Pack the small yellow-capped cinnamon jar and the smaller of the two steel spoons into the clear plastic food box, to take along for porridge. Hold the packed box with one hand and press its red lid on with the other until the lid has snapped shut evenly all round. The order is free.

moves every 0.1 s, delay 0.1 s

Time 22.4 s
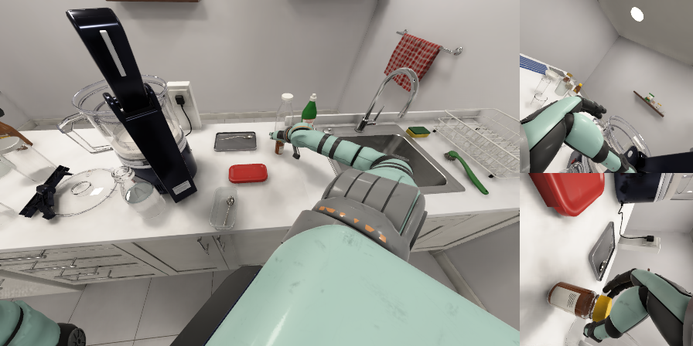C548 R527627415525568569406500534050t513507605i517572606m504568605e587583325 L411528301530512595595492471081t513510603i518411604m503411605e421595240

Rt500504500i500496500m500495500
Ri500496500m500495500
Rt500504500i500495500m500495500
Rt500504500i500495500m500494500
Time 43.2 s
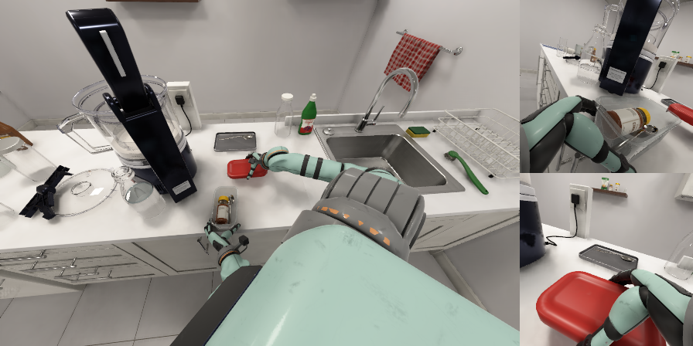C548 R490635378445584496492500600081t513487601i518594601m503593604e582593323 L471645318516544588598500483081t513510603i517411604m503411605e452623211

R495469490500489500500
R493478487500485500500
R492488485500483500500t498504501i500492503e505470513
R492494484500482500500
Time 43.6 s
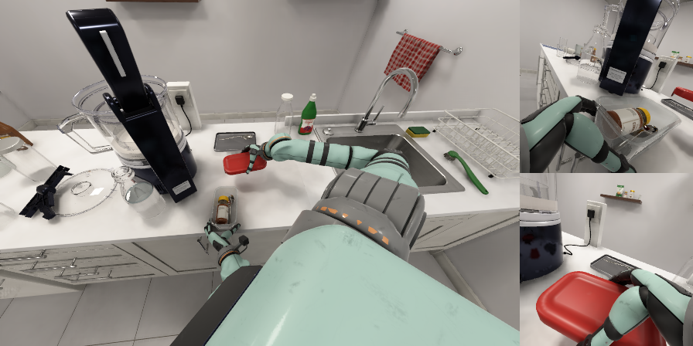C548 R488624373447584487475500597081t513486601i518594601m503593604e585581328 L471645318516544588598500483081t513510603i517411604m503411605e452623211

R492497484500482500500
R492498484500482500500
R492499483499481500500
R492499483499481501500
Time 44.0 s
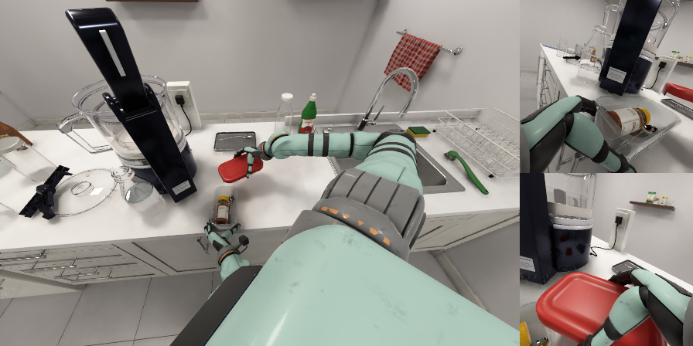C548 R484623366453584473450500587081t512486601i519594601m503592604e585570334 L471645318516544588598500483081t513510603i517411604m503411605e452623211

R492498484500482501500
R492498485500483500500
R492499484500482500500
R491499484500482500500t500504501i498492503m501491502
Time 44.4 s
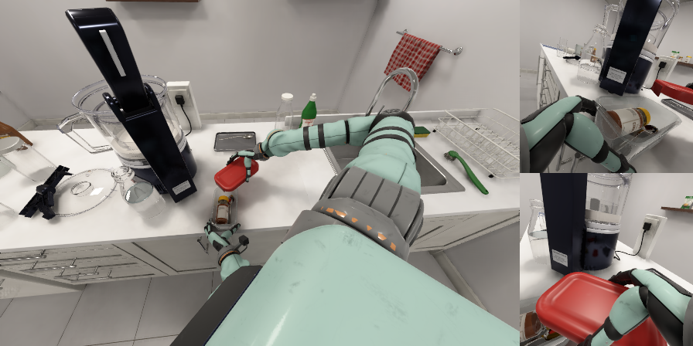C548 R481623359462584461429500570081t512486601i519594601m503592604e581560340 L471645318516544588598500483081t513510603i517411604m503411605e452623211

R491498483500482500500
R491498483500482500500
R491498482500482501500
R491499482499482501500
